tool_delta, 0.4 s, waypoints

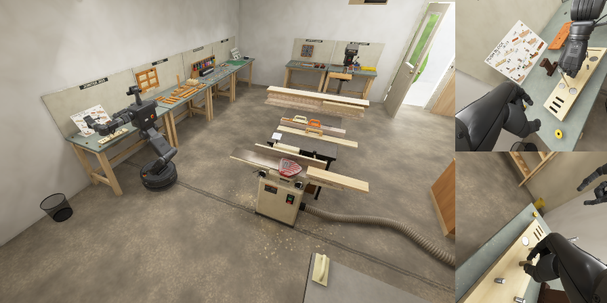R -1485 1376 2281, -24 97 10, -38 0 -92, 0, tips 16 38 124, 17 58 125, 7 45 63, -10 43 56, -22 42 51. L -1556 1224 2090, 0 100 0, 57 0 -82, 19, tips 15 -23 124, 15 -71 125, 6 -43 74, -10 -40 66, -22 -40 59. Base. Camera 2289, -1 59 80, 100 1 0

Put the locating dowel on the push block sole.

R500500504500500500501t501512496i502488495m500500500r500499500l500500500 L501500500500500501501t501500500i500501500m500500500r500500499l500500500 B500500500
